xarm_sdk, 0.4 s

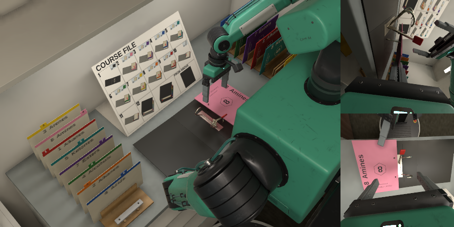R 458 -217 981, -17 18 -97, -8 98 19, 110. L 340 -248 901, 89 -44 -9, 9 -1 100, 2. Base. Camera -86 574 2086, 42 -43 -79, -72 -70 0
right.set_servo_cartesian([457.9, -216.7, 980.8, 168.7, -8.7, -173.8])
right.set_gripper_position(850)
left.set_servo_cartesian([339.7, -248.2, 901.5, 95.0, 1.7, 64.0])
left.set_gripper_position(17)
base.move(0.0, 0.0, 0.0)

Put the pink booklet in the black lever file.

right.set_servo_cartesian([457.7, -216.8, 980.8, 168.7, -8.7, -173.8])
left.set_servo_cartesian([340.6, -248.9, 883.4, 94.8, 1.7, 64.0])
left.set_gripper_position(0)
base.move(0.0, -0.1, 0.0)
